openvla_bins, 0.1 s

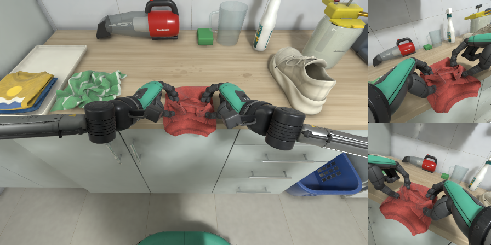R 68 -45 503, -48 24 85, -9 -97 22, 29, tips 15 25 124, 24 69 125, 6 69 125, -10 40 66, -21 39 60. L -34 -48 508, 50 27 82, -10 96 -26, 28, tips 15 -25 124, 24 -68 125, 7 -68 125, -10 -41 65, -21 -39 59. Base. Head 0 46. Camera 1293, 0 -60 -80

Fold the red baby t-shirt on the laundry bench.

128 126 129 126 129 129 92 128 127 128 128 128 128 128 129 128 128 128 128 128 128 128 128 127 128 126 127 127 90 128 129 128 128 127 128 128 127 128 128 128 128 128 128 128 128 128 128 128 128
